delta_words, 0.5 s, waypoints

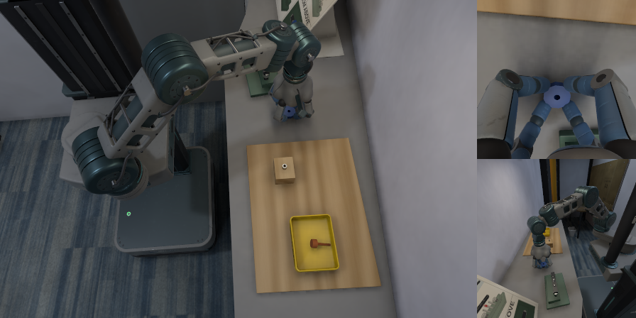R 101 790 507, 0 100 0, -79 0 61, 32, tips 0 -25 156, 27 0 157, 0 26 157, -24 0 157. Base. Camera 810, -6 91 41, 100 6 0

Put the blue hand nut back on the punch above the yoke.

R up 40 close 16t500507497i488500496m500489496r511500496 B500500500
